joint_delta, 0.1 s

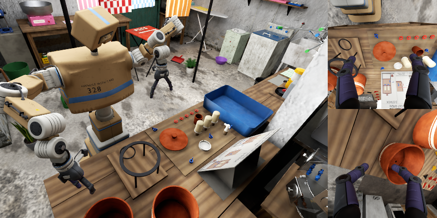R joints 117 28 -123 64 -62 28 105, 559 -302 210, 24 16 -96, 86 43 29, 55, tips 0 -41 146, 0 30 147. L joints 154 38 -117 129 -71 39 87, 310 256 306, 12 0 -99, 0 100 0, 126, tips 0 74 146, 0 -74 147. Torso joints 490. Base. Camera 953 -304 907, -56 52 -65, 62 78 9

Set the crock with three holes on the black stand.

R433436491368527481543485t500512500i500494500 L500500500500500502499500t500500500i500500500 B500500500
